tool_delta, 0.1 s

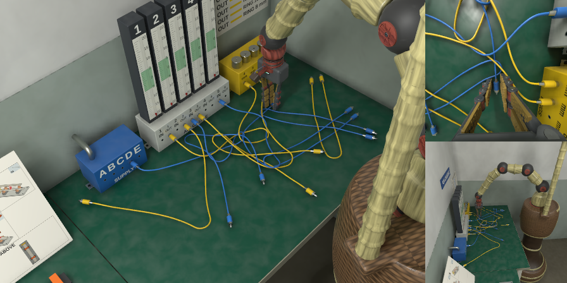R 128 1163 1224, 1 100 3, -69 -1 72, 21. Base. Camera 1186, -5 74 67, 100 6 0

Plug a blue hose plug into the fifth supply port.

R500499502500500500501 B500500500
